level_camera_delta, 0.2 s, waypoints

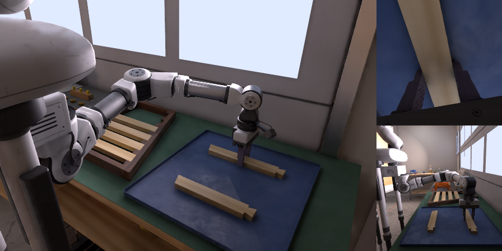R 198 505 771, 0 100 0, -56 0 -83, 39. Base. Camera 525, 1 44 90, 100 -2 0

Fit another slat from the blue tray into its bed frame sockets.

R493461505500500499488 B500500500
